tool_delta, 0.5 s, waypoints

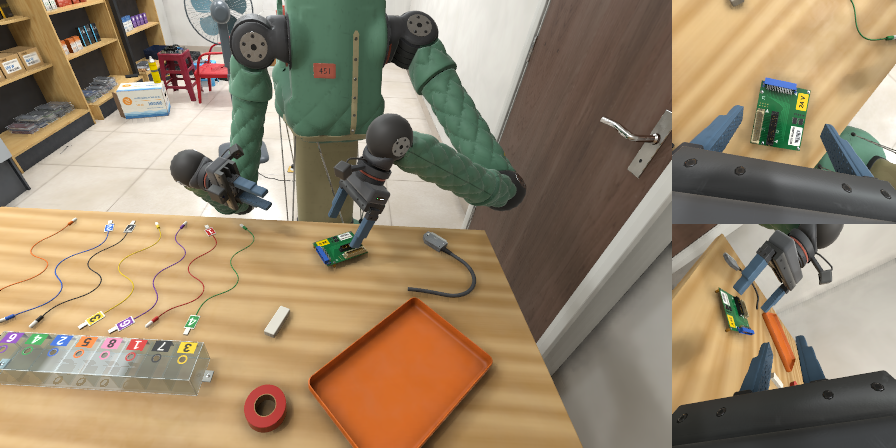R -144 417 586, 88 4 -48, -7 -97 -21, 30. L 31 466 558, -37 91 -18, -42 0 91, 98. Camera 537, 2 64 77, 100 -3 0

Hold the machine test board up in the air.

R500500500 L494498554501500498500
